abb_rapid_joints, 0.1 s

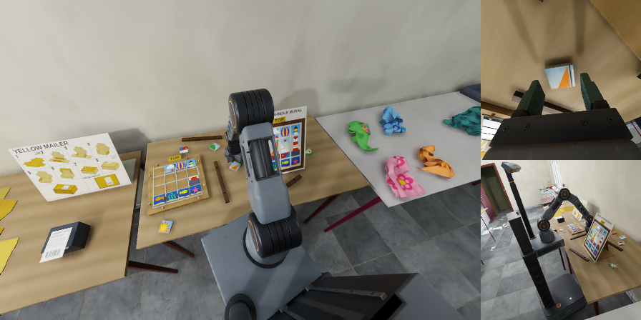R joints 13 41 110 0 29 45, 477 -98 44, 1 0 -100, -85 -53 0, 62. Torso joints 584. Base. Camera 5 131 753, 53 -29 -80, -48 -88 0
MoveAbsJ [13.2,41.3,109.8,-0.2,28.6,44.7], vmax, fine, tool0;
g_MoveTo 62.4;
Set_torso [583.6];
Set_base [0.0,0.0,0.0];

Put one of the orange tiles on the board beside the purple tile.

MoveAbsJ [13.0,43.8,109.3,-0.2,26.6,45.2], vmax, fine, tool0;
Set_base [0.1,0.0,0.0];
